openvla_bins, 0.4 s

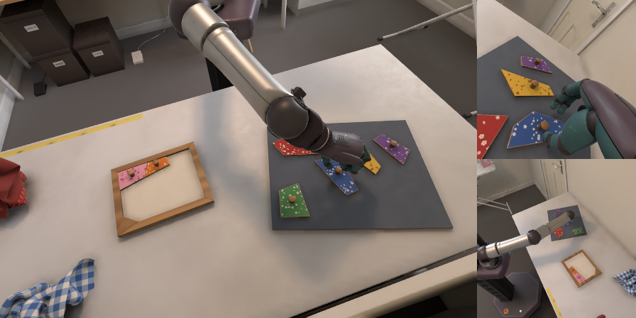R 250 11 633, 24 54 80, 97 -11 -21, 37, tips 15 21 124, 24 72 125, 6 73 125, -10 41 66, -22 39 59. Camera 614, -9 -55 -83

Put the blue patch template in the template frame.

129 136 140 128 128 128 62 128 131 128 128 124 128 128 124 128 128 128 128 128 128 128
